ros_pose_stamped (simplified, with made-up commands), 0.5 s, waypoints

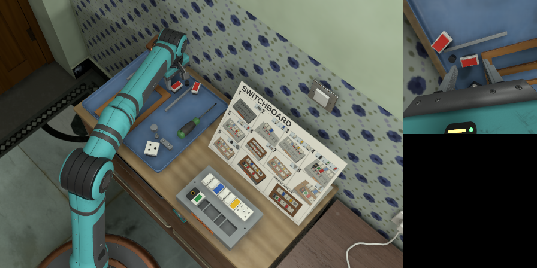R 793 161 63, 0 0 -100, -98 18 0, 59. Camera 33 -493 1500, 39 27 -88, 58 -82 0
pose: {position: {x: 0.7930, y: 0.1609, z: 0.0634}, orientation: {x: -0.642, y: 0.766, z: -0.001, w: 0.000}}
gripper: {position: 0.0587}

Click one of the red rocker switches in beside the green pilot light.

pose: {position: {x: 0.7930, y: 0.1591, z: 0.0356}, orientation: {x: -0.639, y: 0.769, z: -0.001, w: 0.000}}
